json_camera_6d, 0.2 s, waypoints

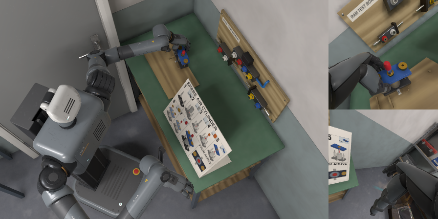R 59 318 1443, 4 41 91, 91 36 -20, 96, tips 17 -13 122, 29 106 124, 6 107 125, -18 107 121. L 96 -331 1911, 7 46 89, -92 37 -12, 42, tips 16 -18 124, 26 -76 125, 6 -76 125, -14 -43 56. Camera 1745, -4 -40 -91
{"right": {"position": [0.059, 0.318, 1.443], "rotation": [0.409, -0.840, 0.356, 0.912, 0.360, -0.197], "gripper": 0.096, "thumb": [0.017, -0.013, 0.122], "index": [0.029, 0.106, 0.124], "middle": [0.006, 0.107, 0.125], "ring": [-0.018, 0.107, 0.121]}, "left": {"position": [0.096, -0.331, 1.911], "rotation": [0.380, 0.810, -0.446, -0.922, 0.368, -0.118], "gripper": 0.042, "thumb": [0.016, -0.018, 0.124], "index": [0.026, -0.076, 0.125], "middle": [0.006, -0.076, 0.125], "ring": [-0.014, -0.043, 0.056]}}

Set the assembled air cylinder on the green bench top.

{"right": {"position": [0.058, 0.319, 1.443], "rotation": [0.408, -0.841, 0.355, 0.912, 0.360, -0.197], "gripper": 0.096, "thumb": [0.017, -0.013, 0.122], "index": [0.029, 0.106, 0.124], "middle": [0.006, 0.107, 0.125], "ring": [-0.018, 0.107, 0.121]}, "left": {"position": [0.115, -0.360, 1.919], "rotation": [0.403, 0.799, -0.446, -0.912, 0.394, -0.117], "gripper": 0.027, "thumb": [0.020, -0.048, 0.115], "index": [0.025, -0.062, 0.123], "middle": [0.006, -0.062, 0.121], "ring": [-0.013, -0.042, 0.057]}}
